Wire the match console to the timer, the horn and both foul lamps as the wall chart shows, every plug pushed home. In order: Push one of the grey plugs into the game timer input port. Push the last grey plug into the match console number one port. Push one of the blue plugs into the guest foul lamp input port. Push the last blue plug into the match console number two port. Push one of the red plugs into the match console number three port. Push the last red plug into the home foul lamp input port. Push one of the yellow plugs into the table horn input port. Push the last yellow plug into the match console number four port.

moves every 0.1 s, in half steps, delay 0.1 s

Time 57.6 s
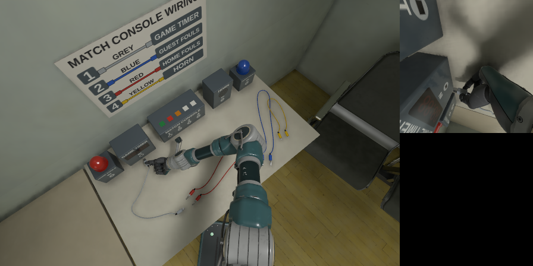C567 R431749311400505498505600501003t516533624i516557626m507545565r490542558l478541552e541670309

hold
Rr500500501
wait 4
R499498496
hold
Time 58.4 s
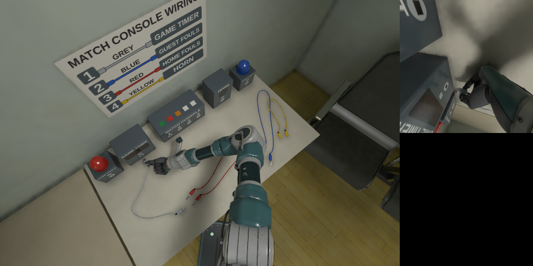C567 R431749311400504498504600501003t516533624i516557626m507545565r490542558l478541552e542671308

hold
hold
R497498505499500503500
R490496514497500503500
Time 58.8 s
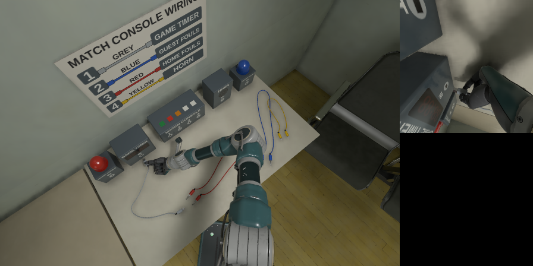C567 R430749311400504498504600501003t516533624i516557626m507545565r490542558l478541552e541671308

R487496517497500503500
R488496515499500503500
R496498506
hold
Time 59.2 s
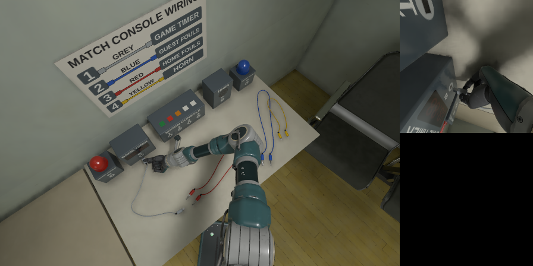C567 R428749314400502498502600499003t516533624i516557626m507545565r490542558l478541552e539671309

hold
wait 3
R500498500
R499498503
hold
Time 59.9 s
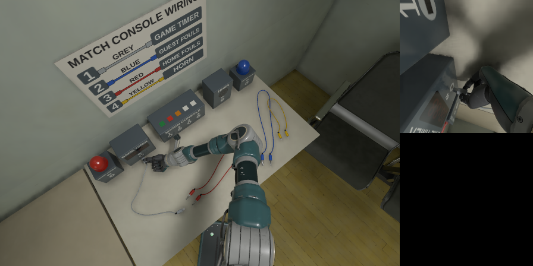C567 R428749314400502498502600499003t516533624i516557626m507545565r490542558l478541552e538671309

R500498500
hold
R500498500
R500498500
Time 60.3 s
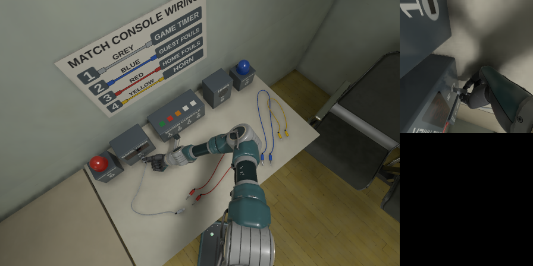C567 R427749315400502498502600499003t516533624i516557626m507545565r490542558l478541552e537670309

R498498501
R500498500
R501498502
hold
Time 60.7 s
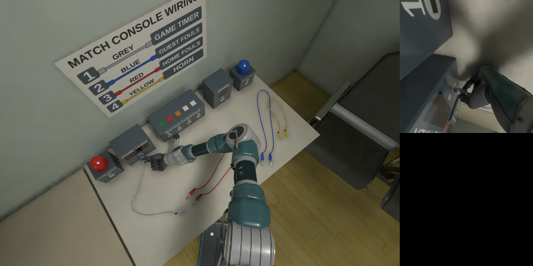C567 R427748316400502498502600499003t516533624i516557626m507545565r490542558l478541552e537670309

R500498500
R501498497
hold
hold
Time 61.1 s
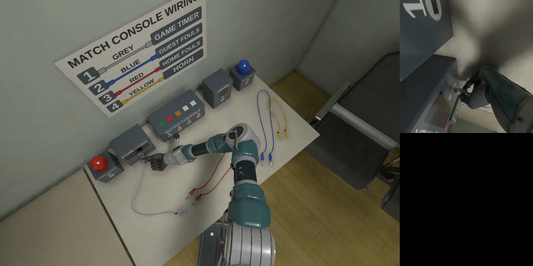C567 R427749316400502498502600499003t516533624i516557626m507545565r490542558l478541552e537670309

hold
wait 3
R503498495
R504500494
R504504494
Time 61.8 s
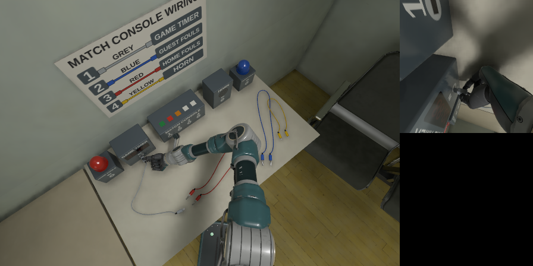C567 R427748315400502498502600499003t516533624i516557626m507545565r490542558l478541552e537670309

R503508497
hold
Rt501506499i501492497
R500498500
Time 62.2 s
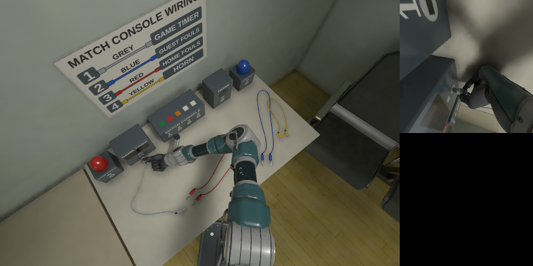C567 R427750315400502498502600499003t516533624i516557626m507545565r490542558l478541552e537671309

hold
R498498501
R500498500
R500498500t502508498
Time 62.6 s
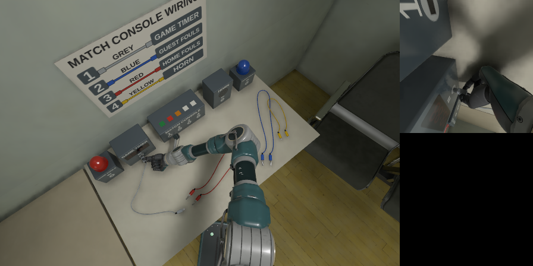C567 R426750316400502498502600499003t516532625i516556625m507545565r490542558l478541552e536671309

R500498500
R500498500
R499498503
R503498497
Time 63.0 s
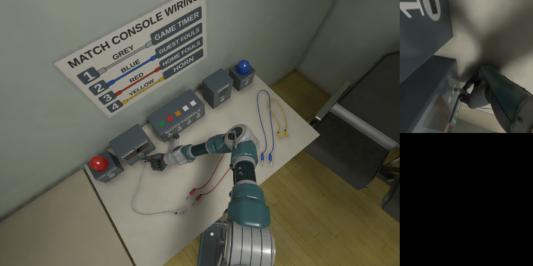C567 R426750316400502498502600499003t517532625i516556625m507545565r490542558l478541552e536671309

hold
hold
hold
hold
hold
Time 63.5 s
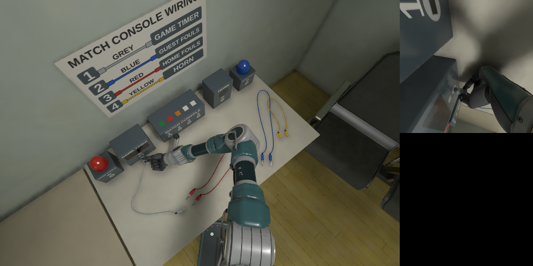C567 R426750316400502498502600499003t517532625i516556625m507545565r490542558l478541552e536671309

R502500499499500503500t500510497i501492497l501500501
R500500500t500514496i502487496r500500499l501500500
R499498503501500497500t501515495i503486495m500500499l500501499
R497496503504500494500t502515495r500501498
R497496505503500497500t502516494i502484493m500500499
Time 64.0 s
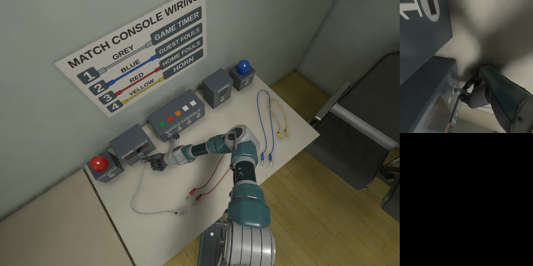C567 R426750316400502498502600498002t516533624i516556626m507545565r490542558l478541552e536671309

R497498505499500503500t502519493i502480491m500500499
Rt503522492i504478490
Rt504524491i503474488
Rt504527489i500471485
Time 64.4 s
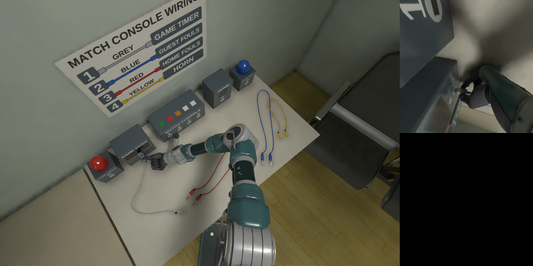C567 R426750317400502497502600498001t516535624i519556626m507545563r490543556l478542551e535670309

Rt506529487i505469484
Rt506527488i505473486m500500499l500500499
R498496501t506530486i506471484
R494492506t506530487i506470484
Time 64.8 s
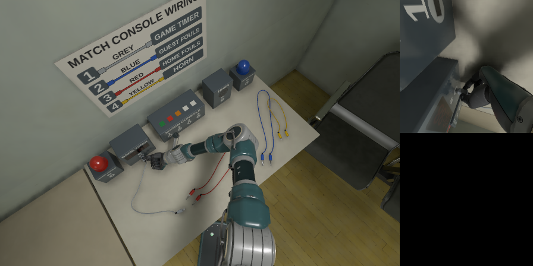C567 R426750317400502498502600498001t515534624i516556626m507545563r490543556l478542551e535670309

R491490509
R489492512
R488492515
R486492515
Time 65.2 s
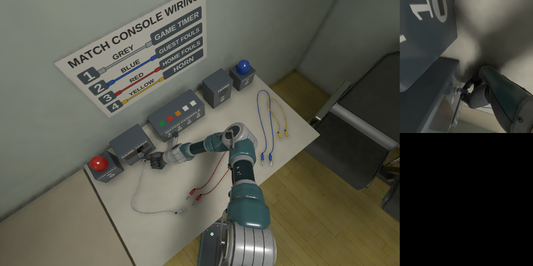C567 R425750318400502497502600498001t514535624i516556626m507545562r490543556l478542550e533669310

R487492513e481490506
R491492509
Rt508529487
hold
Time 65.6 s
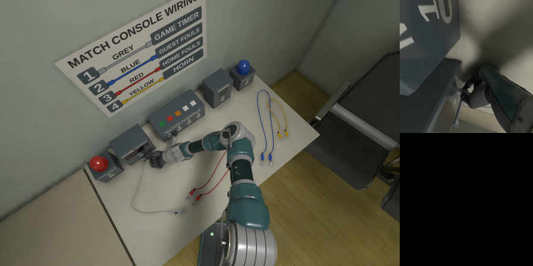C567 R424750319400502497502600498000t514535624i516556626m507545562r490543556l478542550e531668311

hold
R494494502t505515495i503484494
R499498496t499500500i500499500
R501498496t500499500i500501500
R503498495t500499500i500501500
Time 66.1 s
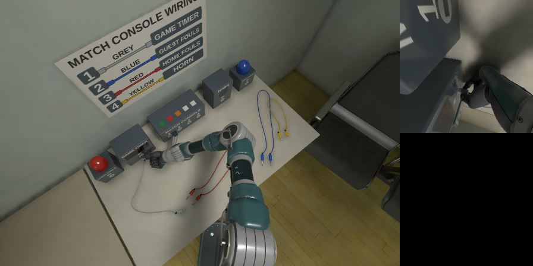C567 R425750319400502497502600498002t514534624i516557626m507545562r490543556l478542550e532669310

R509496495t501499499i500501499
R515496495t501498500i500502500
R514498497t501492500i499509499m500499504r500499502l501499503e503492503
Ri499511499r500498506e495490504
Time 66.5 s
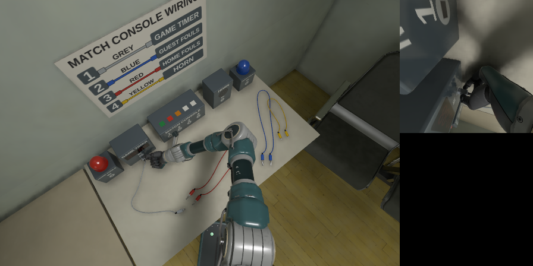C567 R426750319400502498502600499005t514532624i516560626m507545562r490543556l478542550e534669310

Rt500495500i499507499m499499507r500499505l501498506
R503498497t500499500i500502500l500499503e491490505
Ri500501501r500500502e489488506
Rm500500502r500500502l500500502e487486506
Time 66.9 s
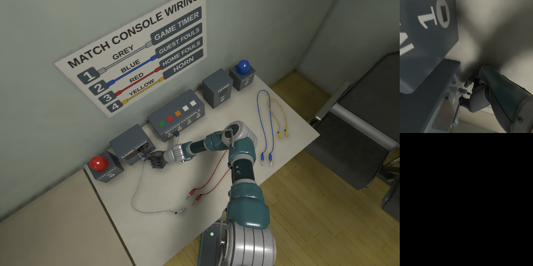C567 R426749319400502498502600499015t515525624i515568625m506543569r490541562l478539556e533667311

Rm500500502r500500502e485486507
Rm500500502r500500502e484484508
Rm500500502l501500502e481484506
Rm500500502r500499501e481482506
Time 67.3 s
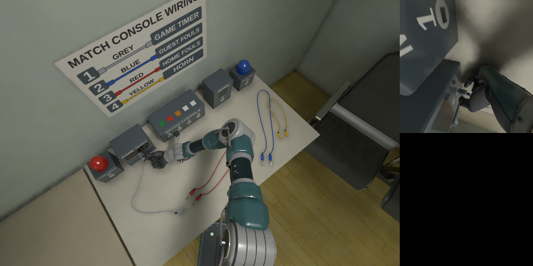C567 R426750319400502498502600499015t515525624i515568626m506543572r490541564l478539558e530664312

R503498495m500500502r500499501e479482507
Rm500501502r500499501e479482507
Ri499502500e478484505
Re476486504
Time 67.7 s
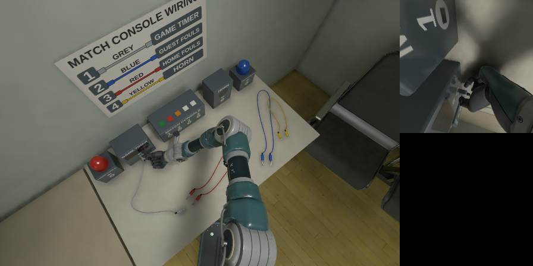C567 R426750319400502498502600499015t515525624i515568626m506543574r490540566l479539559e527661313

Re478484503
R504498494t500501501i500500499e482482504
R521498493t501503500i501495499m500500499e497482505
R540496493501502497500t501508498i501491498m500500497r500500497l500500498e511480507
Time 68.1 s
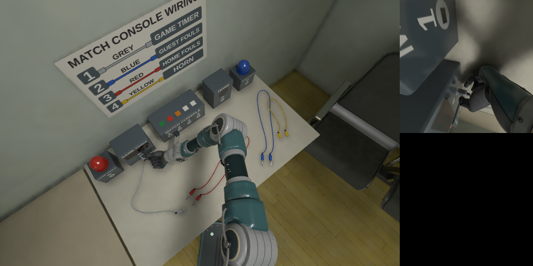C567 R427750319400502498502600499015t515526624i515567625m506544574r490540566l479539559e523658314

R542490486503508495500t501500500i499501501m499500500r500500501l500499500
R530484477504512492500t500498501i499504501m500500501r500500501l500500501
R522482470505514490500
R520482472506516487500
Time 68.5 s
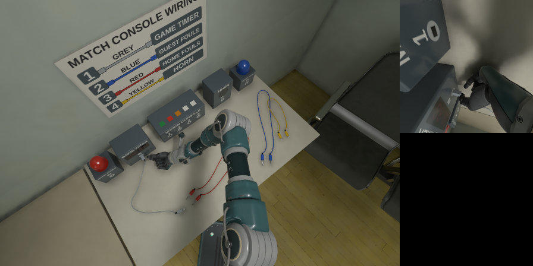C567 R434749317400505503505600500011t516528624i515565625m506544574r490540566l479539559e526653316

R518482471506518487500
R515482468507520483500e482476504
R513480462510524480500
R508476460510526480500
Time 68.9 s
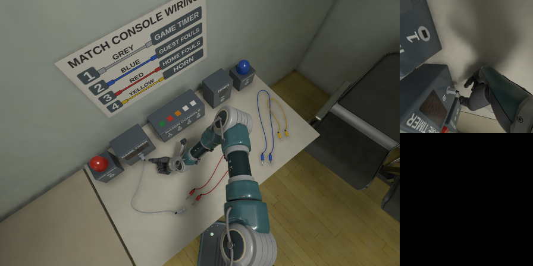C567 R438746313402515515515599503013t515527625i515567625m506544574r490540566l479539560e525649317

R513478449510532473500
R514474441510540467500
R516474429509546459500
R514478428507548458500
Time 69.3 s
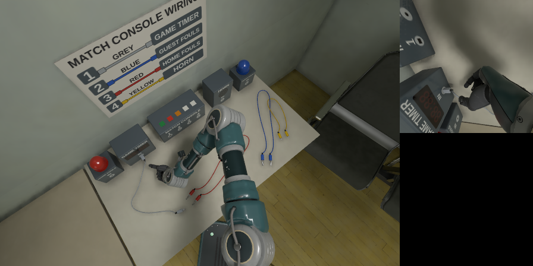C567 R440742304412530537534594504013t515527625i515567625m506544574r490540566l479539560e519648316

R514484428503548457500
R513488430499548458500e400518466
R513490432497550459500
R511492433495550460500
